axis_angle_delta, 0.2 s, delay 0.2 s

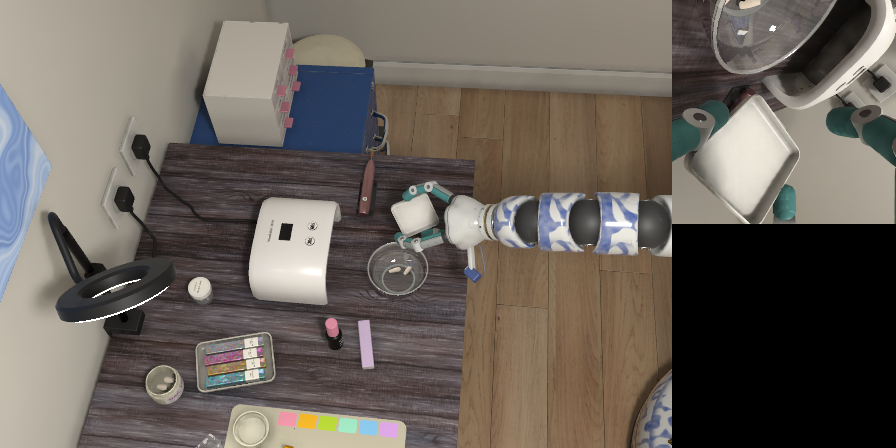R 818 -122 114, 84 -23 -49, 52 12 84, 74, tips 0 -49 147, 35 20 146, -39 23 147. Camera 732 661 1382, 15 -51 -85, -99 -14 -9

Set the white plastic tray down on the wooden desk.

position: 0.0 -3.2 -0.6; rotation: 0.90 -0.03 -0.43 21.2; gripper: 5.9; thumb: 0.0 0.3 -0.1; index: 0.1 0.0 0.0; middle: 0.3 -0.4 -0.1
